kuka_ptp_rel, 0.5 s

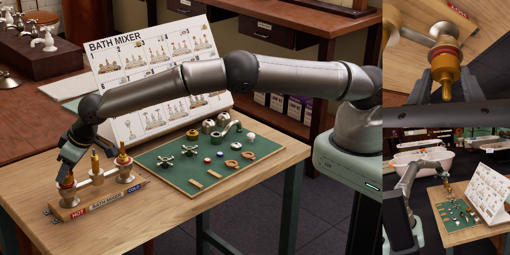R joints 17 71 -36 48 31 42 11, 713 -439 936, 28 -37 -89, 79 61 0, 39. Torso joints 584. Base. Camera 1186 677 1680, -56 -69 -47, -77 64 -1

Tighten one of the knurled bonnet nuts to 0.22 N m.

PTP_REL {A1 -1.17, A2 3.65, A3 -5.30, A4 -5.98, A5 -1.72, A6 6.11, A7 15.65}
GRIP(54.4)
